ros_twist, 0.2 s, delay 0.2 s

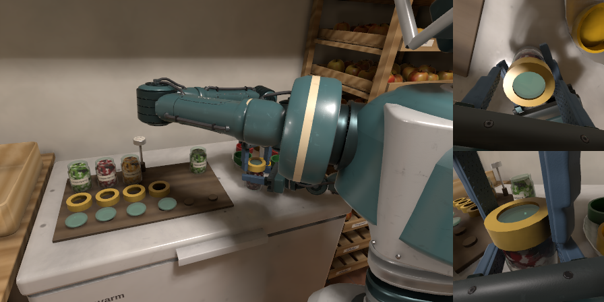R 334 361 49, 8 99 -11, 100 -8 0, 56. L 331 342 87, 0 0 -100, 75 -66 0, 73. Base. Camera -413 219 506, 85 25 -45, 31 -95 5

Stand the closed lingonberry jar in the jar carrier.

right_twist: {linear: {x: 0.000, y: 0.000, z: 0.000}, angular: {x: 0.00, y: 0.00, z: 0.00}}
right_gripper: {position: 0.049}
left_twist: {linear: {x: 0.000, y: 0.000, z: 0.000}, angular: {x: 0.00, y: 0.03, z: 0.03}}
left_gripper: {position: 0.073}
cmd_vel: {linear: {x: 0.000, y: 0.000}, angular: {z: 0.00}}
